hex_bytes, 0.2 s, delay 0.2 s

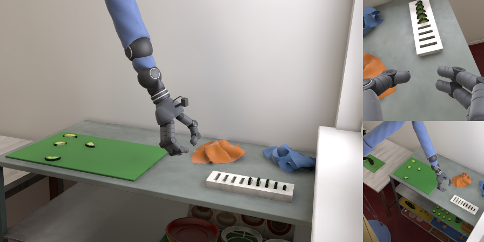R 44 420 1247, 52 84 -14, -53 19 -83, 49, tips 0 -37 160, 15 35 161, -15 35 161. Base. Camera 515, 1 26 97, 100 -5 0

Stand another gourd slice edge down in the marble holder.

6528AB73E7256EBA69AD7800800800800800800800800800800800800
